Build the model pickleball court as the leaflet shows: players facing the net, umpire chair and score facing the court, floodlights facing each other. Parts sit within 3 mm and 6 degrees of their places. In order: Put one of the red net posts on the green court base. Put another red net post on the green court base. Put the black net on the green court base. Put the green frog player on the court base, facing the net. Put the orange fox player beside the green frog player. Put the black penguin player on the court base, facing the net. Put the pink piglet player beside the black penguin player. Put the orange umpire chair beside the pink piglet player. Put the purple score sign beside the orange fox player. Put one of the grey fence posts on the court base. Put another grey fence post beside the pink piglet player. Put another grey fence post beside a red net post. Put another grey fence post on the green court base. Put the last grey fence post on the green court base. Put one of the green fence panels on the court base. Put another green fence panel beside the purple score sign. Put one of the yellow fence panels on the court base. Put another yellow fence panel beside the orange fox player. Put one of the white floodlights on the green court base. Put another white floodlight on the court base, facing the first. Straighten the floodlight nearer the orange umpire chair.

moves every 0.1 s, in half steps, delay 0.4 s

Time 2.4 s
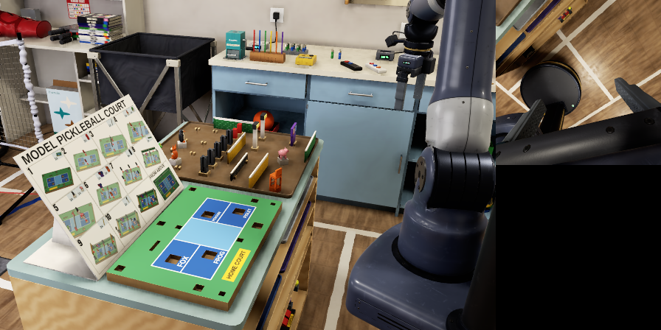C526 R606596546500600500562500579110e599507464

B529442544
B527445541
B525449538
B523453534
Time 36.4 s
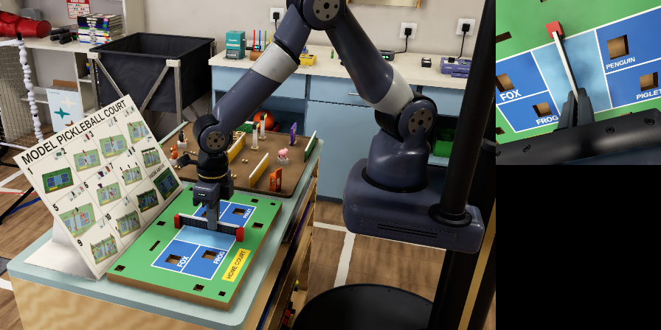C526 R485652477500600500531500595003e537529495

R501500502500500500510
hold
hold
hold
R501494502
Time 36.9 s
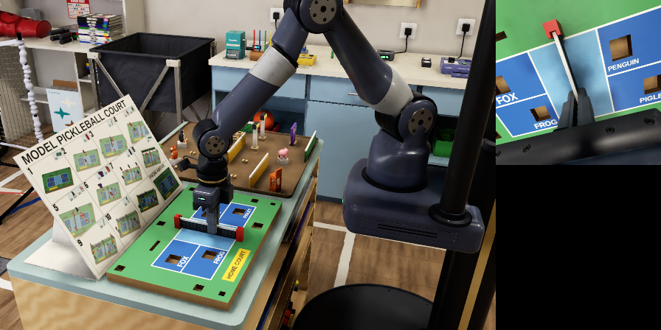C526 R485654477500600500531500595003e536530494

R502470503
R501444507500498500535
R494432535501494504500
R486436564503492508500
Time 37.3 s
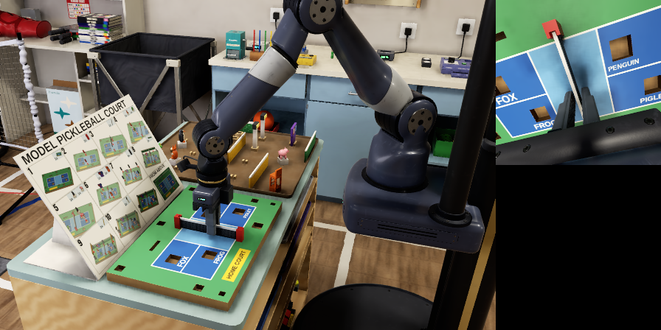C526 R485654477500600500531500595013e535530494

R482456587502490509500
R477476601503486510500
R475488608503486510500
R474494606504486512500
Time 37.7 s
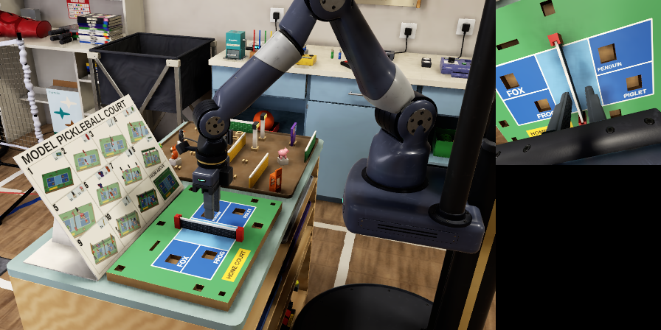C526 R484643482498600500529500596028e541524497

R472498605503486513500
R469498607501486512500
R464498604501488512500
R460498602503488513500
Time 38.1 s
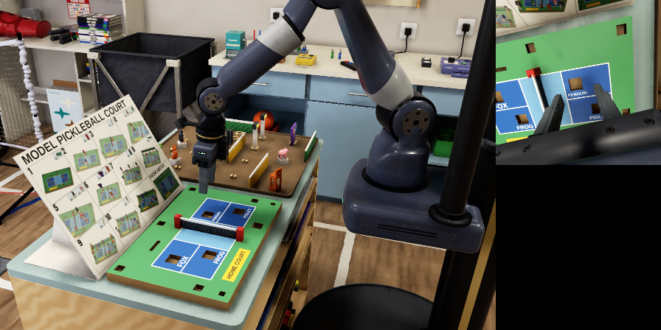C526 R478638503491600501519501598048e544520508

R454498601501486512500
R451498596501486512500
R448498596501488512500
R445498593501488512500
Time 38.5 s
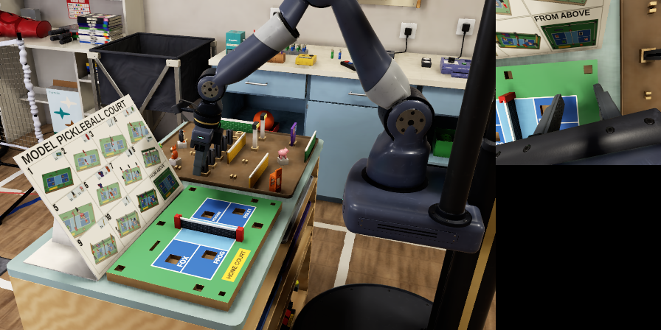C526 R470638526482598501509501600048e543521519

R441498591501486512500
R439498591500486513500
R440498589500488513500
R439498591500488513500
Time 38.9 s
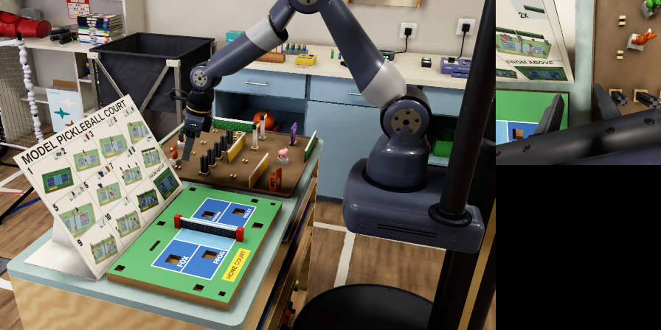C526 R459638547474596499499501600048e538526530

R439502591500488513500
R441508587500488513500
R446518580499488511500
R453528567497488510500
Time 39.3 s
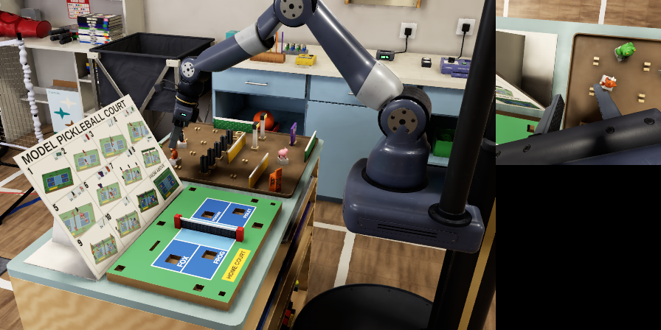C526 R446638567465594495488501599048e533535541

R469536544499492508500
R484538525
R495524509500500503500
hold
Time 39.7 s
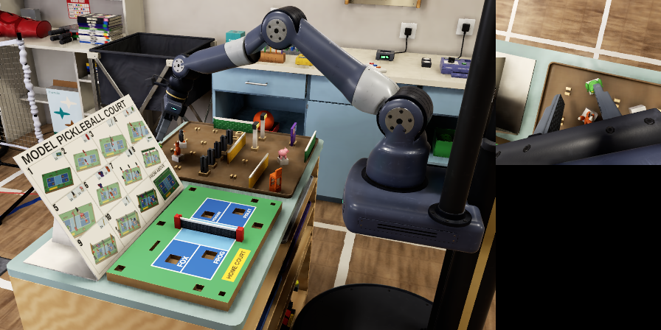C526 R433641585459591491479501598048e527551553

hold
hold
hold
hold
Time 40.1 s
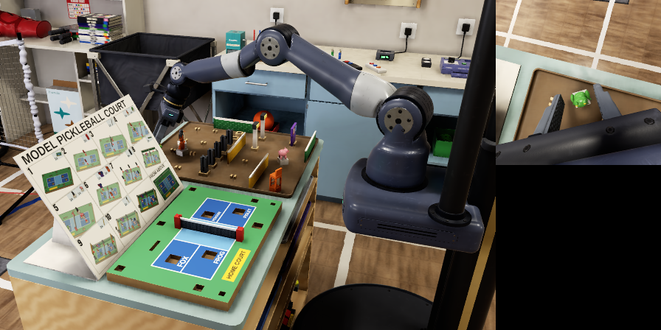C526 R429647590457589489476501597048e524563558

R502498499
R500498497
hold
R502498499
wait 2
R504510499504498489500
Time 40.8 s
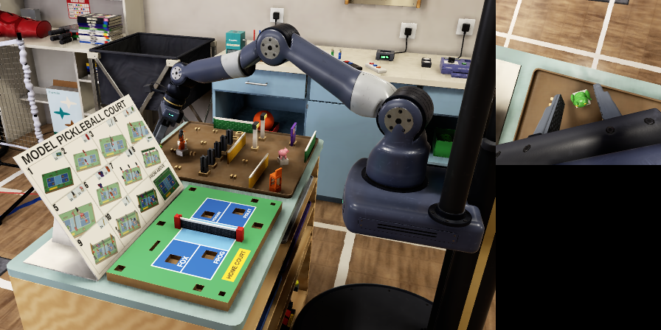C526 R429647590456589489476501597048e524562558

R504522499505496481500
R503538498503498485500
R502544499
R502534499
R502516499
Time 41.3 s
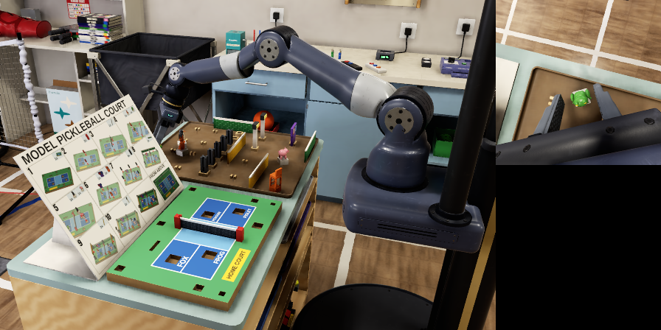C526 R430649590461592490475500597048e523564557

hold
hold
hold
R501498502500500500460
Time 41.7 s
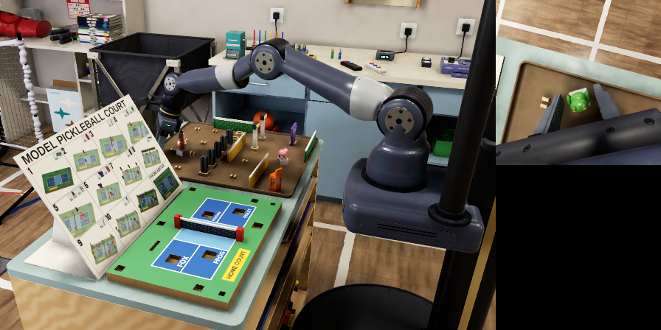C526 R430657589466593491475501597048e520572557

R501498502500500500460
R503498500500500500460
R502498499500500500463
hold
hold
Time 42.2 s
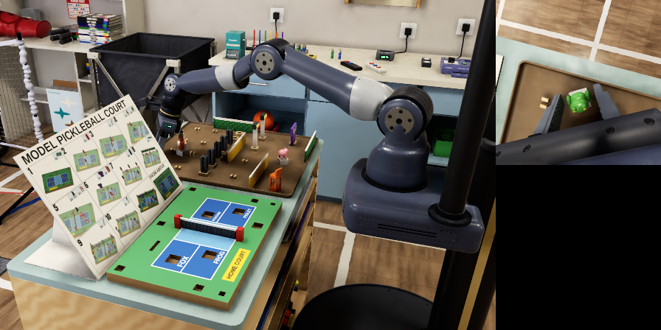C526 R430657589466593491475500597046e520572558

hold
hold
R505470496
R511444489500498500500
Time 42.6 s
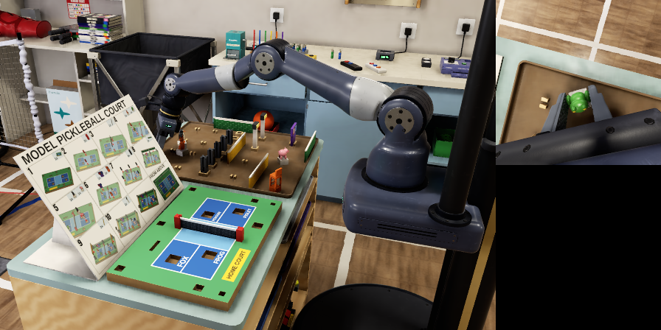C526 R430657589466593491475501597033e520572558

R527436464500490500500
R548448438500482500500
R561462422500480500500
R568476415500480500500
R568488412499480498500
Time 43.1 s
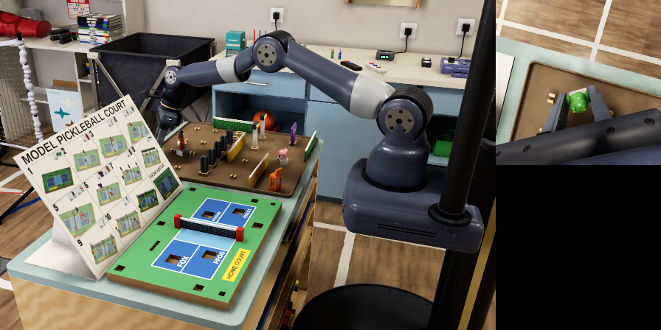C526 R431651588466593491475500597033e521567557

R570490410499478498500
R570494410499478498500
R570494410499478498500
R568494412499480498500
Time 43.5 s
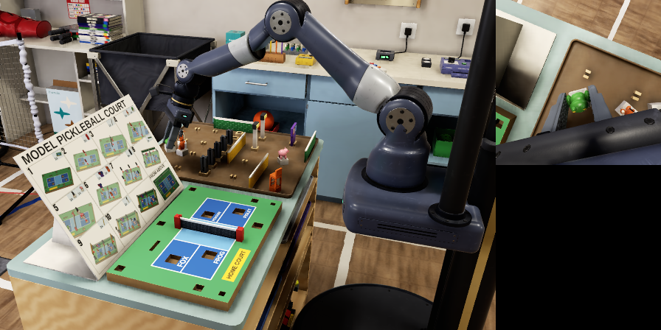C526 R444643570467593486460500592033e528545549

R568494412500480500500
R568494412500478500500
R568494412499478498500
R563494411499480498500
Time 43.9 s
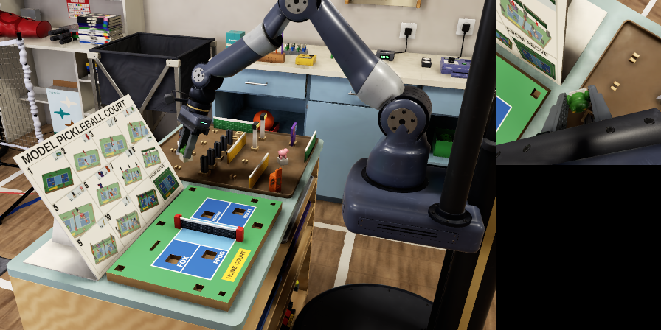C526 R459642551470593480446500584033e535532541

R557494407500480500500
R550492401500478500500
R543492399499478498500
R533492396499480498500
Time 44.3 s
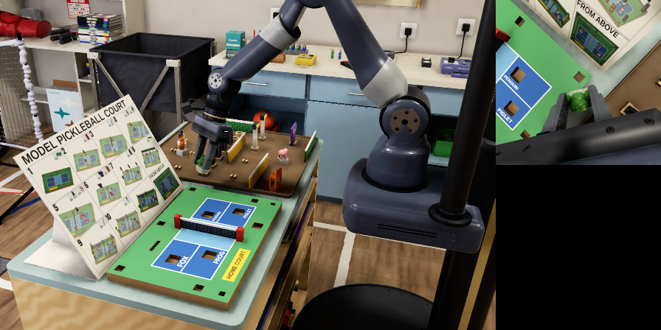C526 R473641532474593476433500574033e542523532

R524492393498480501500
R514492393498480501500
R505492392499478498500
R499492392499478498500
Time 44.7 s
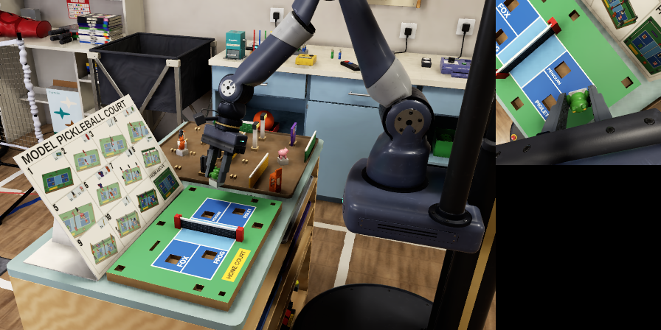C526 R484639510478594472422500563033e548517522

R494494391498480501500
R492498392498480501500
R492508395498480501500
R494526411498482501500
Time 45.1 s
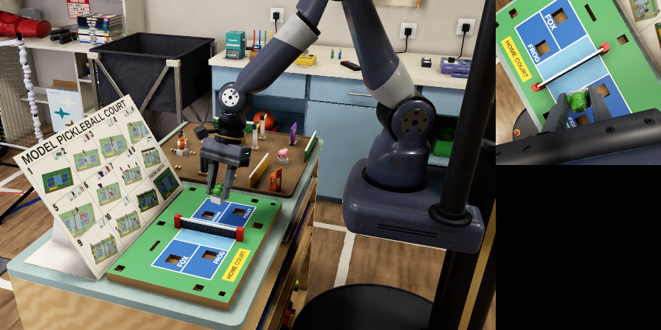C526 R486638486483594469413501550033e549516511

R496542432500484500500
R498548461
R499544488
R500526500498500501500
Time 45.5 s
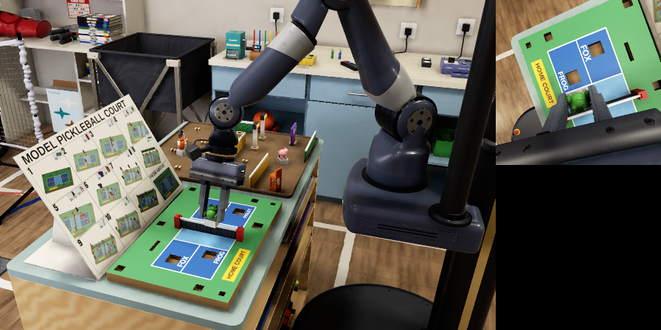C526 R484639463487594467407500536033e546519500

hold
hold
R501498502
hold
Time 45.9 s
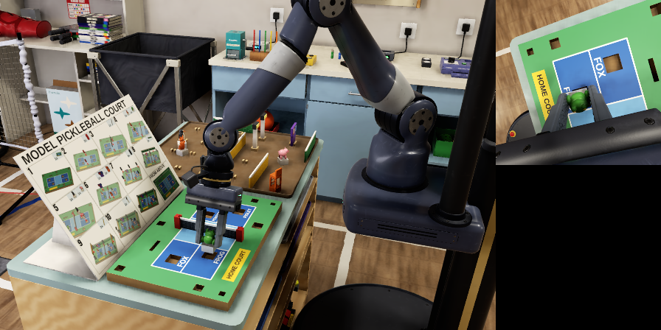C526 R484649455489594466405500531033e539526493

hold
hold
R501498504
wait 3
R500504500
R500510500497500500500
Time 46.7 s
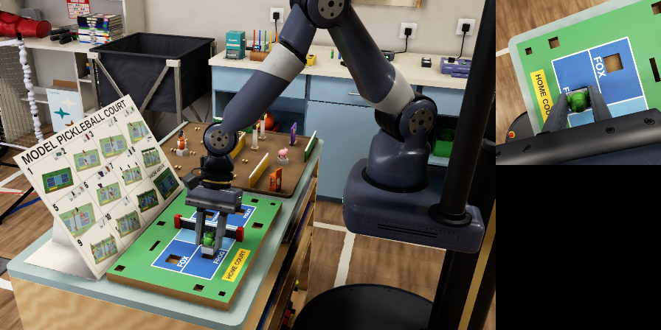C526 R484649455489594466405500531033e539527493

R503512500
R501510502
R501510502
R501512502
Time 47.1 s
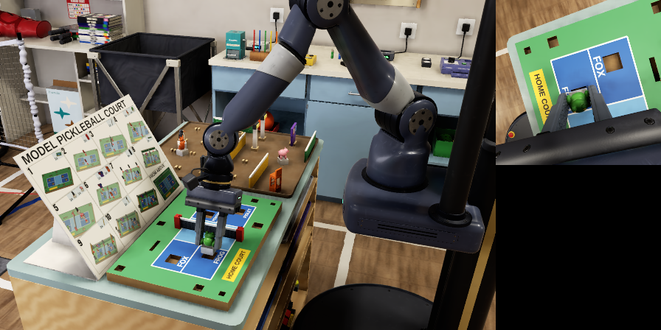C526 R483650455489593466405500531033e538527493

R502514503
R502514503
hold
hold
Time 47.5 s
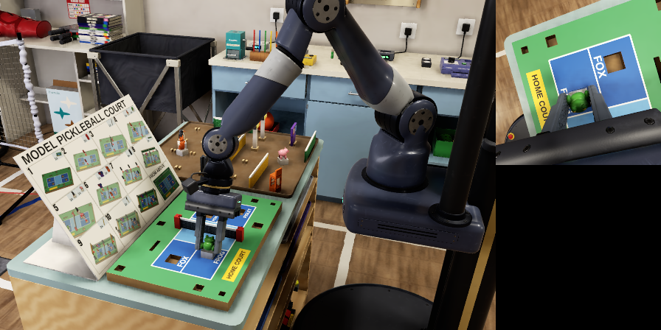C526 R483652455489593465405501531033e537529493

R502500503
hold
R502500503502500499512
hold
R502498503500500500500
R501498502
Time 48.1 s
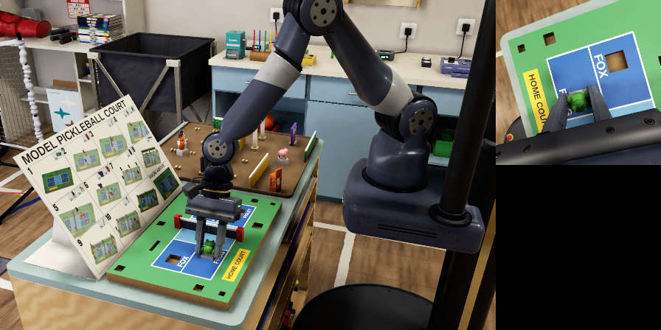C526 R483655455489593465405501531033e535530493

R501494502
R501472502
R501446504
R497430522
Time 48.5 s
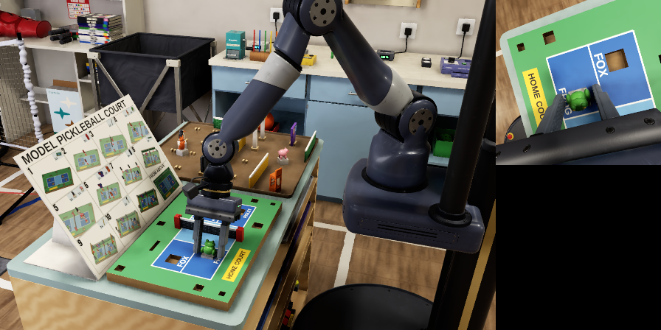C526 R484655455490593465405501531045e535531493

R492430545500502500496
R482446572502506499500
R480470592503506500500
R477486601503506500500
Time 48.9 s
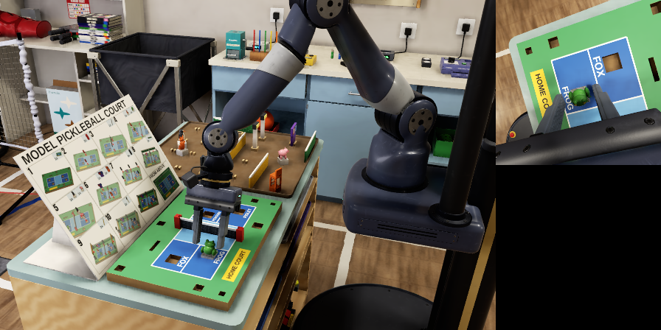C526 R483649456490593465405501531045e538527494

R476492607502506499500
R476496602503508498500
R477498604504508499500
R478498603503506500500
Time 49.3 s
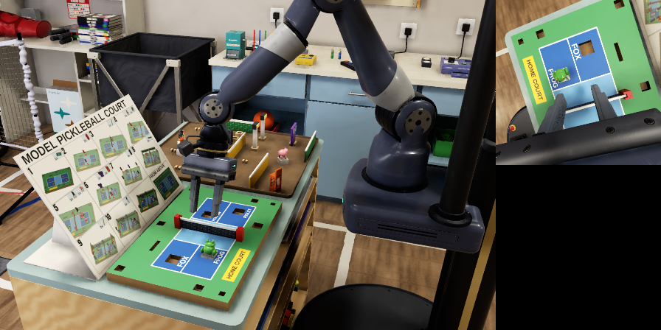C526 R479638473488594467406500534041e543521503

R477496604503506500500
R477496601503506500500
R477498604502508499500
R477498601503508498500
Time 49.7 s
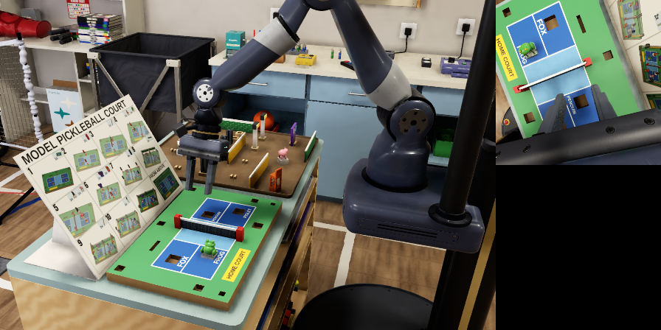C526 R474637495487594469408501539041e542521513

R476498602504506499500
R476498602503506500500
R475496605503508500500
R477496601502506499500
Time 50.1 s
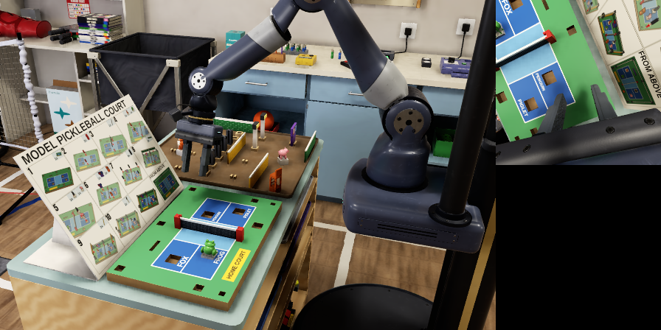C526 R468637518487595471410501544041e539524524

R477498601503506498500
R477498604504508499500
R477496604503508500500
R476498602503506500500
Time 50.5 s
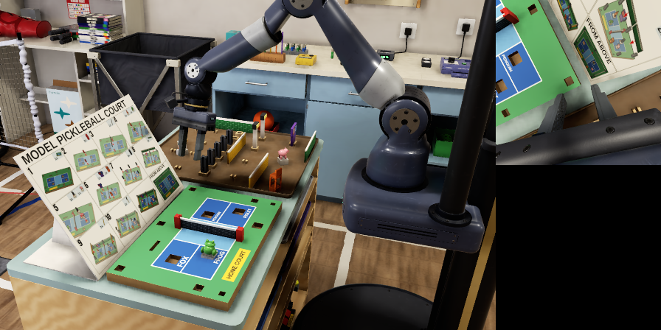C526 R463636540486595473412501548041e536529534

R476498602503506500500
R476500602502508499500
R478504603502508499500
R479512594503506500500
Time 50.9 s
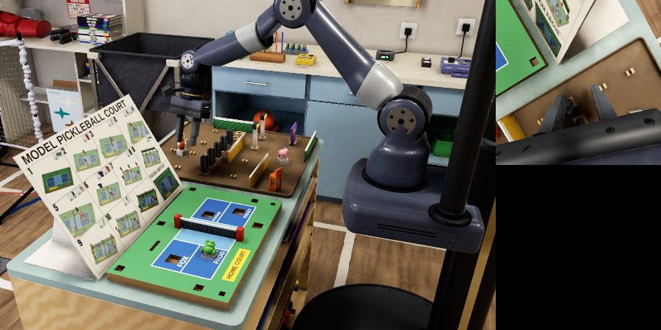C526 R458636560486596475415501552041e533536545

R480518582503506500500
R486528557
R493530533
R498518514
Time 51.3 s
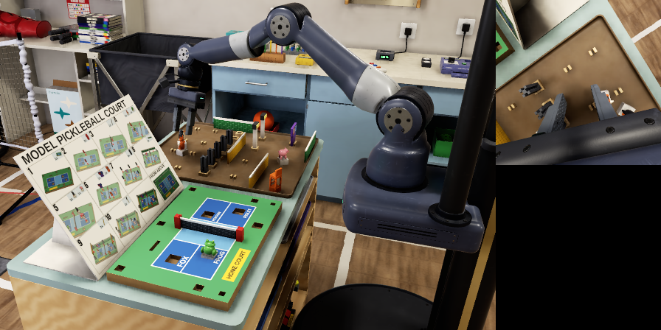C526 R452637585485596477418501557041e529549556

hold
hold
hold
hold
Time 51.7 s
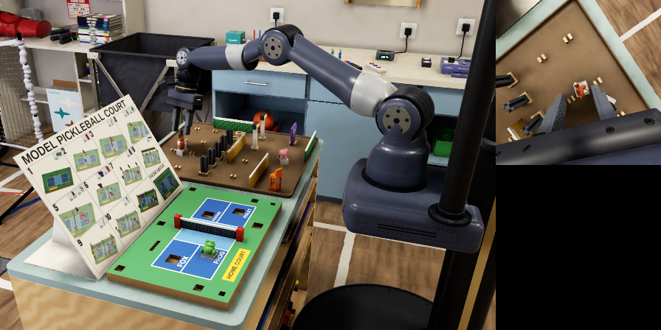C526 R449643596485596478419501559041e527564563

hold
hold
R500498497
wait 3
R502526499
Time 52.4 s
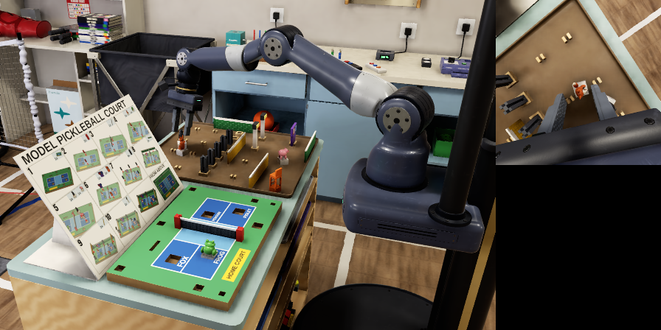C526 R449643596485596478419500559041e526564563

R502552499
R502564499
R502556499
R502540499
R502516499
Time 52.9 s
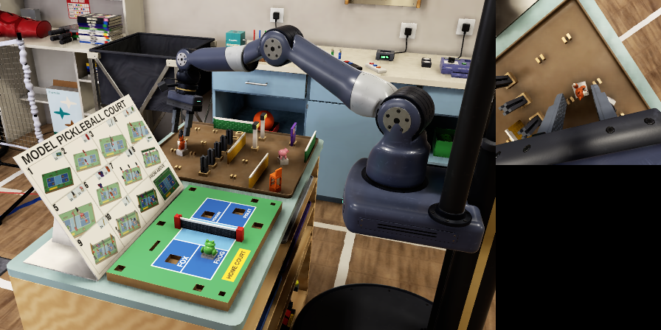C526 R449645596485596479419500559041e526565563

R503502500
hold
hold
R500498500502500499460
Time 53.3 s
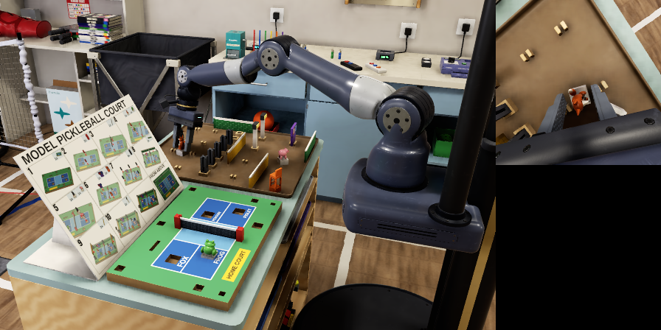C526 R449657596485596478419501559041e525571564

hold
hold
hold
hold
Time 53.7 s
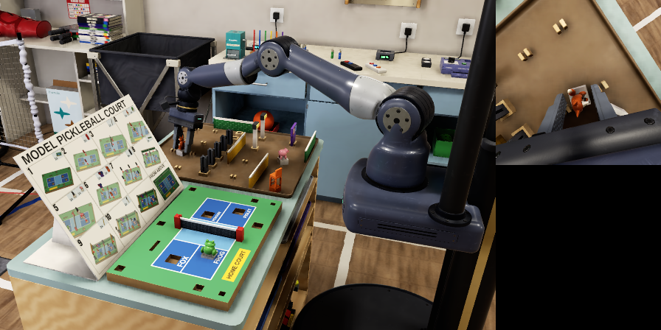C526 R449658596485596478419500559041e525572565

hold
R502470499
R502438499
R502408499
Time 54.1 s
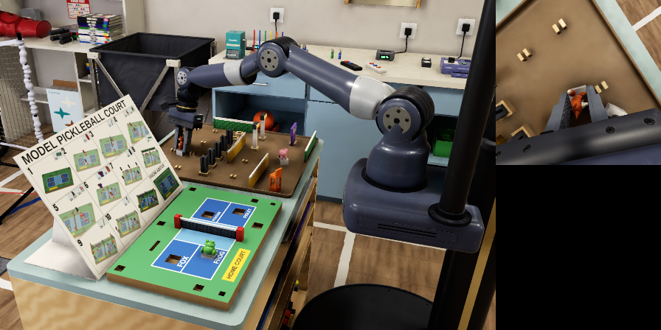C526 R449658596486597479419501559027e524572564

R502398496
R503394485500506500500
R506400465498512501500
R507430434500518500500
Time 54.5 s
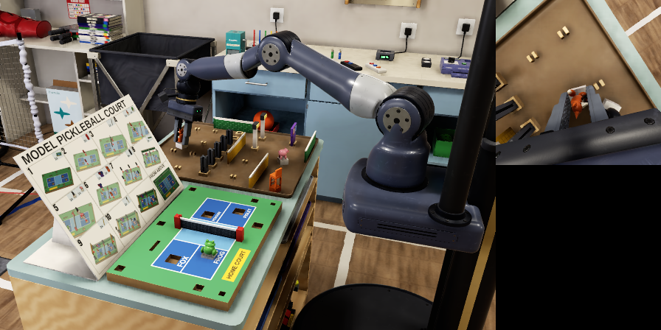C526 R449649596485597479419500559027e525568564

R511458406500524500500
R512484395500526500500
R513494389500526500500
R514504391499526498500
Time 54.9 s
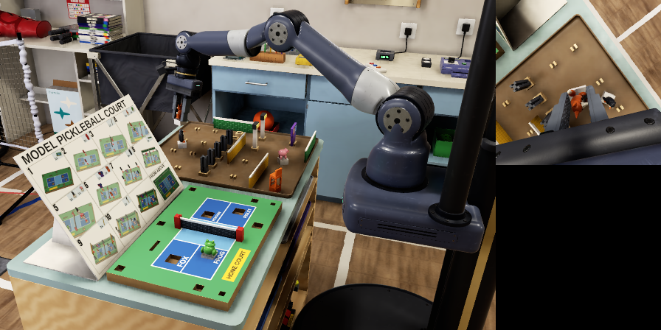C526 R450630592484597480422500562027e529554560

R514508391500526500500
R512510392500526500500
R512508392500526500500
R513508389498526501500
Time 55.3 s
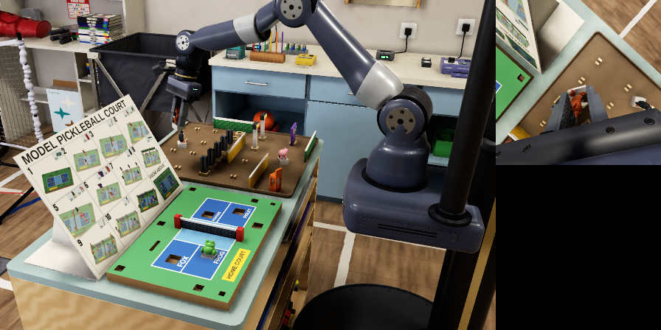C526 R452625567480597484437500578027e534536546

R513510389498526501500
R514510391500526500500
R514508391500526500500
R514508393499526498500
